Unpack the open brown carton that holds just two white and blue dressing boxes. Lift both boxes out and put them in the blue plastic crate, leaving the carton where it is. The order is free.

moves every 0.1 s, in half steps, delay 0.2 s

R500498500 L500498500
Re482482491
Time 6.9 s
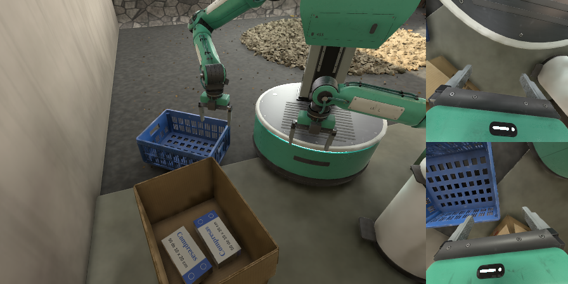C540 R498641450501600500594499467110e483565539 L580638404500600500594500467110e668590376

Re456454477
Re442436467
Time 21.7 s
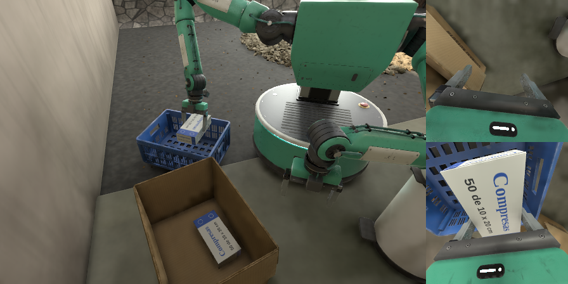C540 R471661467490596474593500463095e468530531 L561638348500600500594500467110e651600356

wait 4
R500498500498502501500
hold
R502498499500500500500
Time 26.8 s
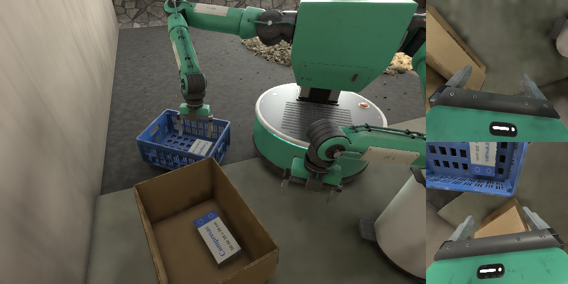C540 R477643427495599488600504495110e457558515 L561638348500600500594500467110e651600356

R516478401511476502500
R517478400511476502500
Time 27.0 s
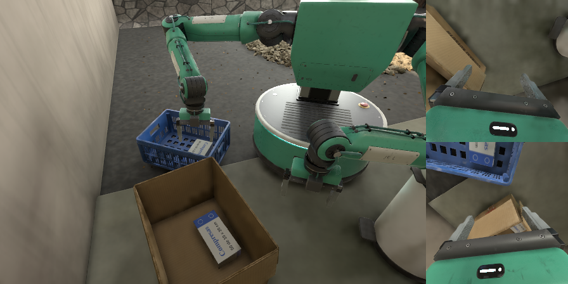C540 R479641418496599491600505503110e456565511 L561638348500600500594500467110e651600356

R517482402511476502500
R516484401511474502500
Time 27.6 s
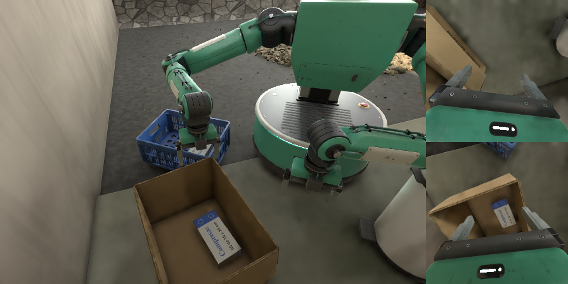C540 R484636382496600505594502535110e461592465 L561638348500600500594500467110e651600356

R516566430507482503500
R512584449504486502500e534526443
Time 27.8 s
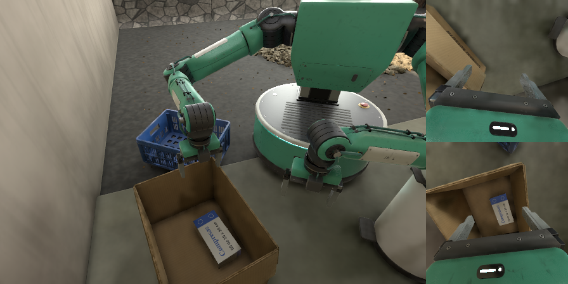C540 R486638374495600508591501541110e464593459 L561638348500600500594500467110e651600356

R509598467503492501500
R507602481501496502500
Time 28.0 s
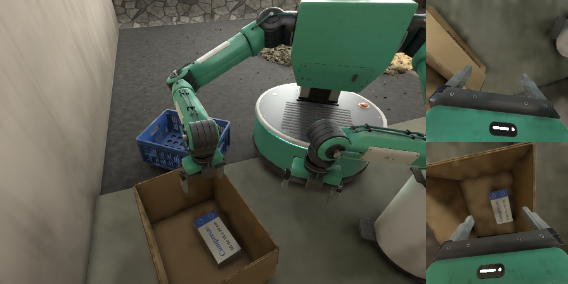C540 R488647364494599511587500549110e470598447 L561638348500600500594500467110e651600356

R507606493
R504606499498498501500
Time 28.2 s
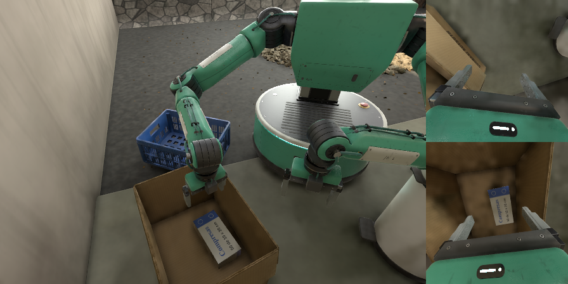C540 R489655362493599512586499551110e472599446 L561638348500600500594500467110e651600356

R502602503
R503596505
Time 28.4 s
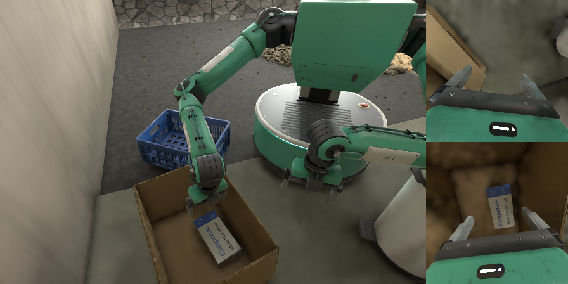C540 R490667360493599513586499552110e475604444 L561638348500600500594500467110e651600356

R505580504
R502562503
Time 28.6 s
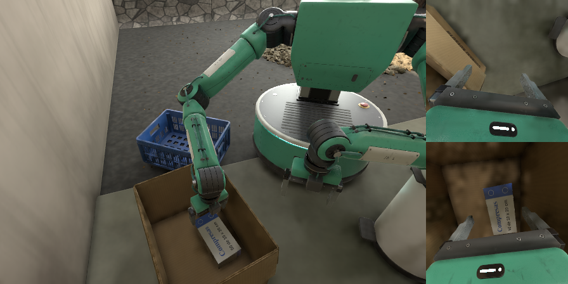C540 R490679361493599513585500552110e478608444 L561638348500600500594500467110e651600356

R501542502
R500524500
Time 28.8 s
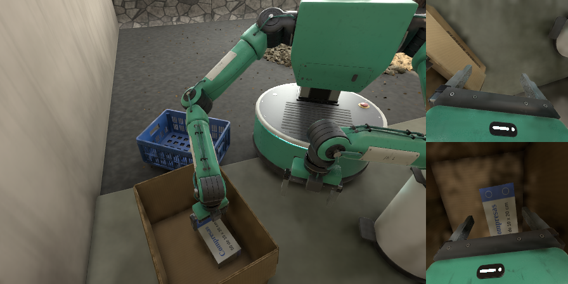C540 R491690361493599512585500552110e481613443 L561638348500600500594500467110e651600356

R500508500
hold
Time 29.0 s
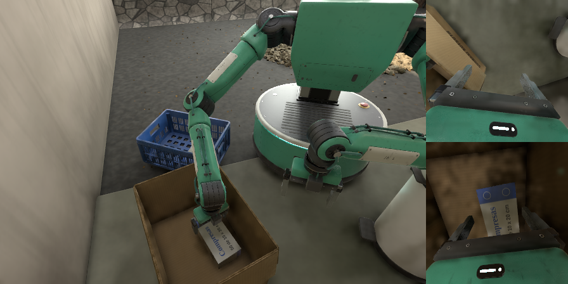C540 R491694361493599512585500552110e482614443 L561638348500600500594500467110e651600356

hold
Re497492495
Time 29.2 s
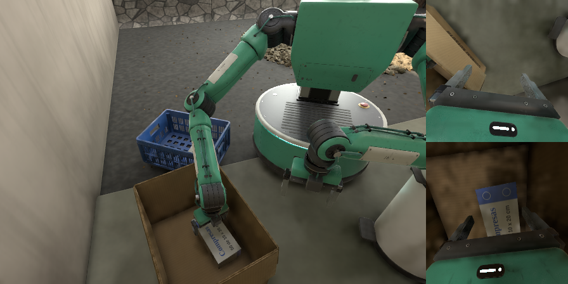C540 R491695361493599512585500552110e483614443 L561638348500600500594500467110e651600356

Re489478488
Re485466481
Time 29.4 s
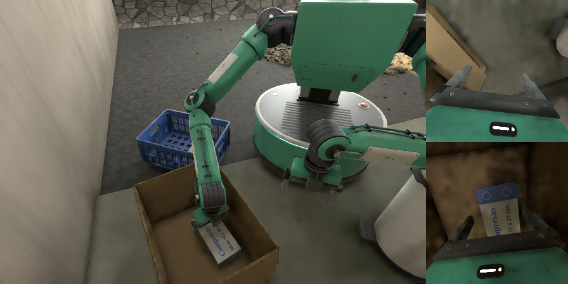C540 R491695361493599512585500552110e483614443 L561638348500600500594500467110e651600356

Re485462481
Re487460480
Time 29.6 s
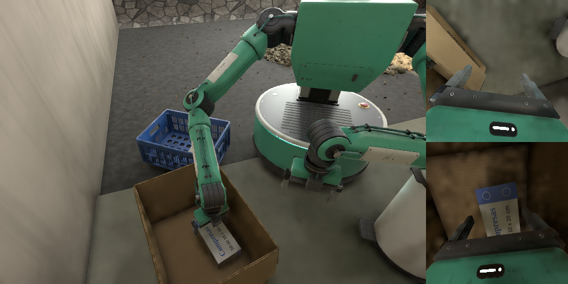C540 R491695361493599512585500552110e480610441 L561638348500600500594500467110e651600356

Re487460477
Re491462475
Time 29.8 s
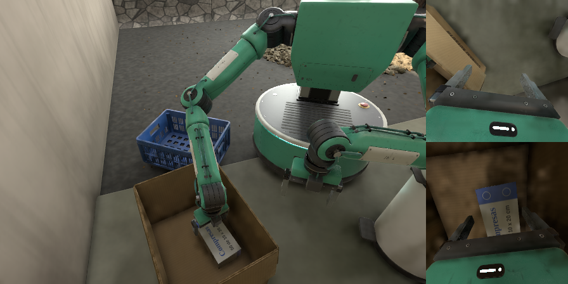C540 R491695361492599512585500552110e479605439 L561638348500600500594500467110e651600356

Re493462476
Re496464479
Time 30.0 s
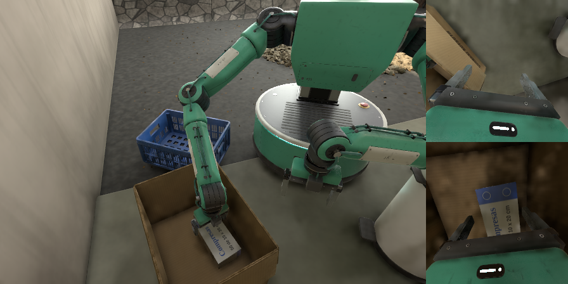C540 R491695361492599512585500552110e478603438 L561638348500600500594500467110e651600356

hold
hold
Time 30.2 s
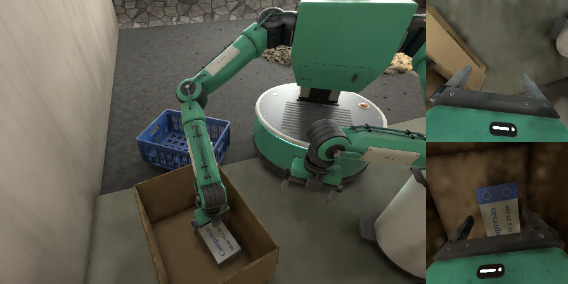C540 R491695361492599512585500552110e477598436 L561638348500600500594500467110e651600356

hold
R502506503
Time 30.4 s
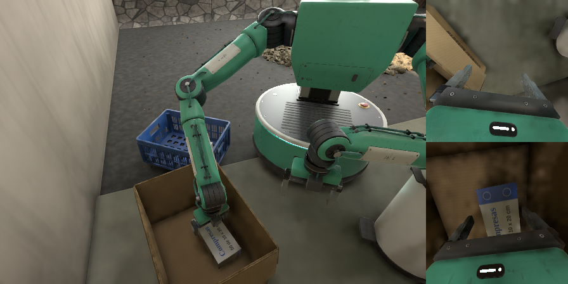C540 R491695361492599512585500552110e476596434 L561638348500600500594500467110e651600356

R503514505
R506524506500498500500
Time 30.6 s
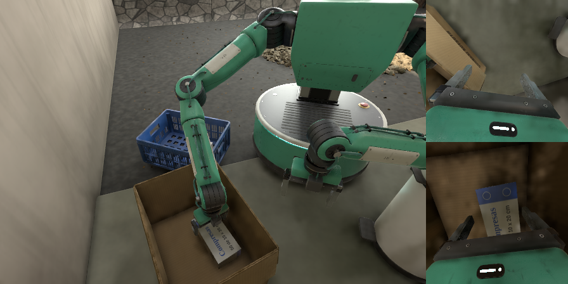C540 R491695361493599512585500552110e476596434 L561638348500600500594500467110e651600356

R506530506
R503532505
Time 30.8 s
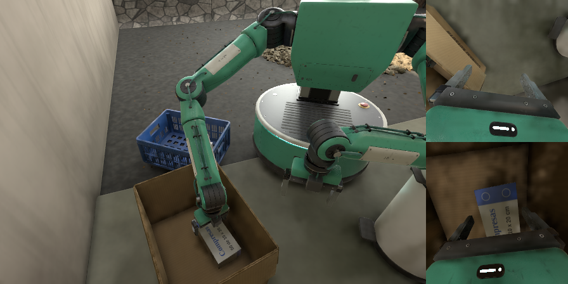C540 R491697362493599512585500552110e477597435 L561638348500600500594500467110e651600356

R501530502
R500528500e517514489
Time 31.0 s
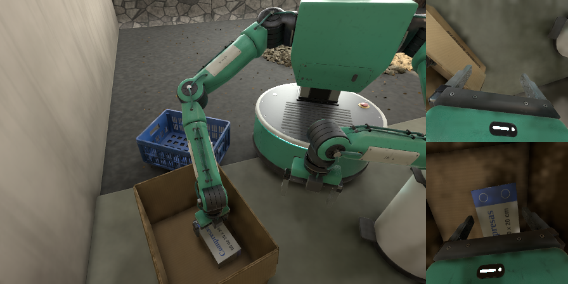C540 R492701362493599512585500553110e478599434 L561638348500600500594500467110e651600356

R500528500e517514489
R500522500e514514493
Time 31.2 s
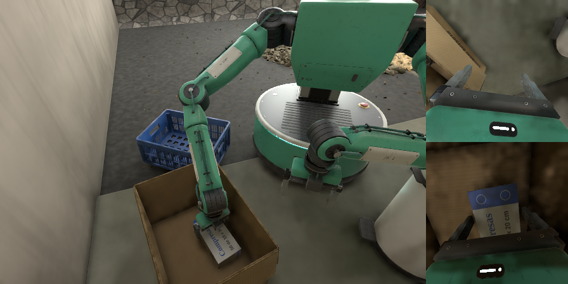C540 R492705362493599512585500553110e480601433 L561638348500600500594500467110e651600356

R501514502
R500504500
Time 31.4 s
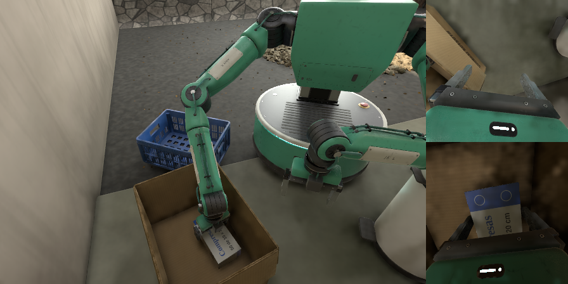C540 R492708362493599512585500553110e482603432 L561638348500600500594500467110e651600356

hold
hold
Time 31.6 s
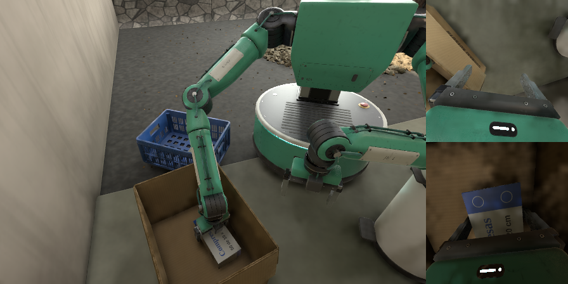C540 R492710363493599512585500553110e482603432 L561638348500600500594500467110e651600356

R500498500500500500497
hold
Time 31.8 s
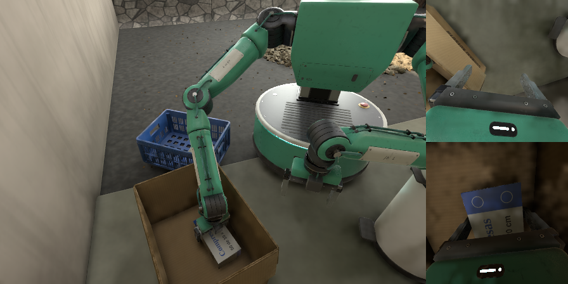C540 R492710362493599512585500553110e482603432 L561638348500600500594500467110e651600356

R502498499500500500497
hold
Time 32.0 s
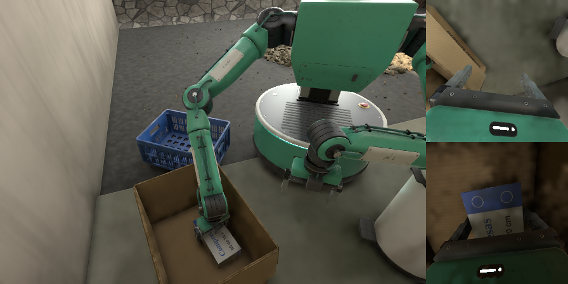C540 R492710362493599512585500553107e482603432 L561638348500600500594500467110e651600356

R500496500500500500497
hold
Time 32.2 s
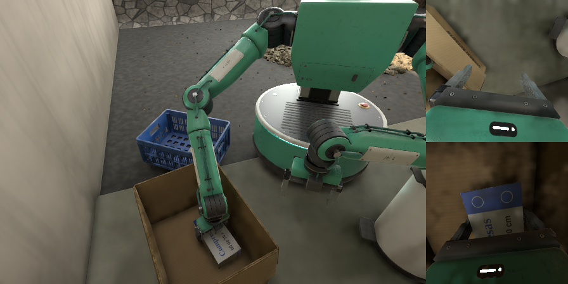C540 R492710362493599512585500553104e482604432 L561638348500600500594500467110e651600356

R500496500500500500497
hold
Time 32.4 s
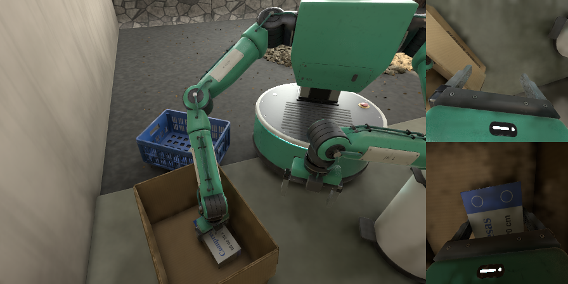C540 R492710362493599512585500553101e482604432 L561638348500600500594500467110e651600356

R500498500498500501497
hold
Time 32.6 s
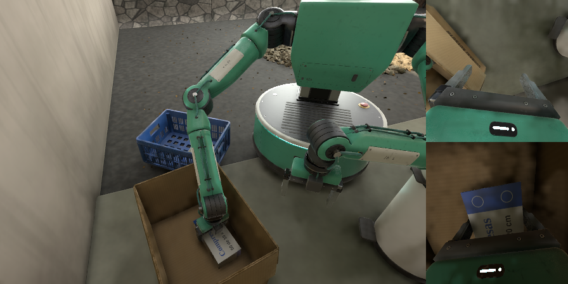C540 R492710362493599512585499553098e482604432 L561638348500600500594500467110e651600356

R501498502500500500497
hold
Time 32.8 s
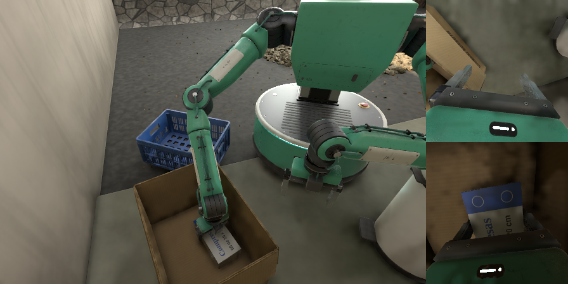C540 R492710362493599512585500553096e482603432 L561638348500600500594500467110e651600356

hold
hold
